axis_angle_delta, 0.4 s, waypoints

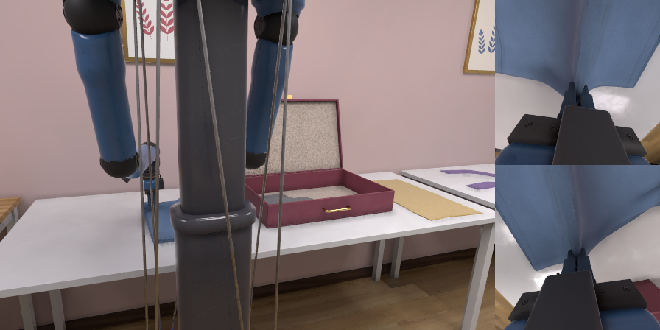R 487 -102 83, 6 0 -100, 100 0 6, 8. L 489 103 82, 6 0 -100, -100 1 -6, 12. Base. Camera -766 146 566, 92 -31 -25, -32 -95 2

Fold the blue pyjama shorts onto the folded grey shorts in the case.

right position: 1.1 0.0 6.1; rotation: -0.03 -0.99 -0.11 4.2; gripper: 0.6
left position: 1.0 0.0 6.0; rotation: 0.02 -1.00 0.00 3.8; gripper: 0.6
base: 0.0 0.0 0.0
